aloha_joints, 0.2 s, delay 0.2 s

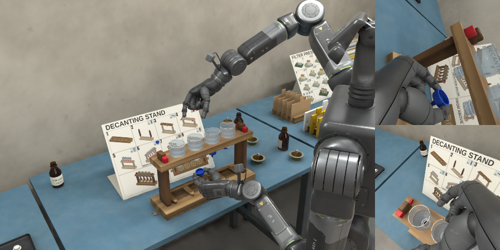R joints 141 31 -141 107 -73 24 -86, 508 -71 350, -2 66 -75, 95 -21 -21, 47, tips 15 4 124, 16 89 125, 6 44 75, -10 40 66, -21 39 59. L joints -1 0 -38 109 -54 -41 153, 466 -21 148, 75 -66 0, -64 -72 27, 14, tips 15 -26 124, 15 -66 125, 7 -45 63, -10 -43 56, -22 -42 51. Torso joints 339. Base. Camera -20 986 910, 41 -79 -45, -89 -45 -4
[-0.020, 0.005, -0.667, 1.901, -0.940, -0.722, 2.671, 0.15, 0.015, -0.026, 0.124, 0.015, -0.066, 0.125, 0.007, -0.045, 0.063, -0.010, -0.043, 0.056, -0.022, -0.042, 0.051, 2.462, 0.540, -2.464, 1.871, -1.280, 0.410, -1.496, 0.49, 0.015, 0.004, 0.124, 0.016, 0.089, 0.125, 0.006, 0.044, 0.075, -0.010, 0.040, 0.066, -0.021, 0.039, 0.059, 0.339, 0.000, 0.000, 0.000]

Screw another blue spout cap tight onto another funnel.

[0.125, -0.033, -0.766, 1.754, -0.978, -0.810, 2.779, 0.00, 0.017, -0.046, 0.119, 0.018, -0.047, 0.118, 0.007, -0.045, 0.063, -0.010, -0.044, 0.056, -0.022, -0.042, 0.051, 2.424, 0.472, -2.366, 1.832, -1.416, 0.646, -1.546, 0.49, 0.015, 0.004, 0.124, 0.016, 0.089, 0.125, 0.006, 0.044, 0.075, -0.010, 0.041, 0.065, -0.021, 0.039, 0.059, 0.338, 0.000, 0.000, 0.000]
